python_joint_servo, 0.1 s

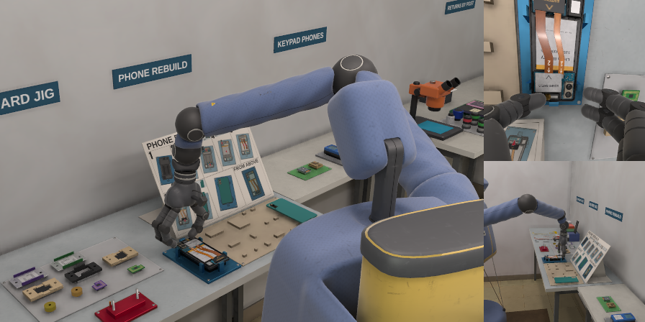R joints 114 7 -113 91 -63 26 64, 761 152 42, -5 11 -99, -37 92 12, 56, tips 0 -40 165, 15 38 167, -15 38 166. Torso joints 463. Base. Camera -699 555 935, 85 -34 -40, -37 -93 1
arm.servo_j([1.982, 0.119, -1.974, 1.581, -1.100, 0.459, 1.118])
arm.gripper.move(0.056)
arm.move_thumb(0.000, -0.040, 0.165)
arm.move_index(0.015, 0.038, 0.167)
arm.move_middle(-0.015, 0.038, 0.166)
torso.move(0.463)
base.move(0.000, 0.000, 0.000)

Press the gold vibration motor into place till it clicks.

arm.servo_j([1.980, 0.118, -1.973, 1.582, -1.099, 0.456, 1.120])
arm.move_thumb(0.000, -0.040, 0.164)
